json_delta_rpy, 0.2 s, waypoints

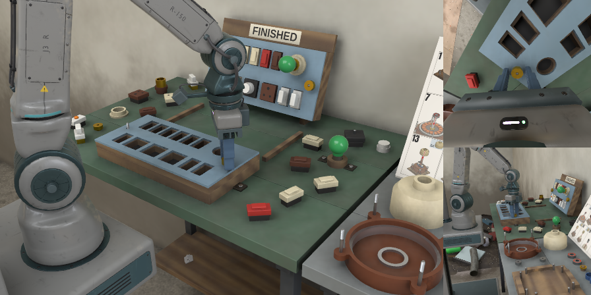R 366 -154 61, 0 0 -100, 67 74 0, 35. Camera -324 -735 565, 67 58 -47, 64 -77 -4

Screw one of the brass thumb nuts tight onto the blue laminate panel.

{"arm": {"position": {"x": 0.1, "y": -0.3, "z": 0.0}, "rotation": {"roll": 0.0, "pitch": 0.0, "yaw": 2.6}}}
